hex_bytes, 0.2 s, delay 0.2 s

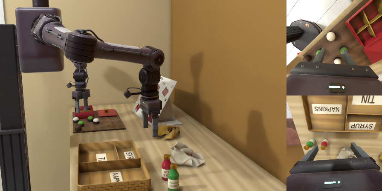R 22 387 1236, 0 100 0, -28 0 96, 110. L -379 481 1951, 0 100 0, 54 0 84, 58. Base. Camera 573, 0 20 98, 100 1 0

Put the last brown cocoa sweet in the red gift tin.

8008008008008008000006D163D80680080080079D800800800
